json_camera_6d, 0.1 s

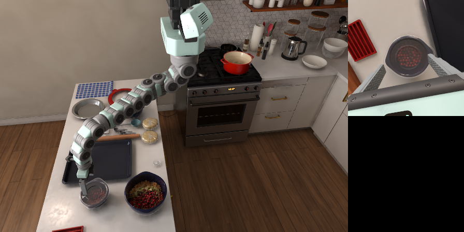R -463 361 1331, -8 77 63, -1 -64 77, 110. Base. Camera 1337, 0 -75 -66
{"arm": {"position": [-0.463, 0.361, 1.331], "rotation": [-0.997, -0.056, -0.054, -0.006, -0.637, 0.771], "gripper": 0.110}, "base": [0.000, 0.000, 0.000]}

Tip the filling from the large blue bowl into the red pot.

{"arm": {"position": [-0.430, 0.358, 1.331], "rotation": [-0.998, -0.054, 0.014, 0.046, -0.667, 0.744], "gripper": 0.110}, "base": [0.000, 0.000, 0.000]}
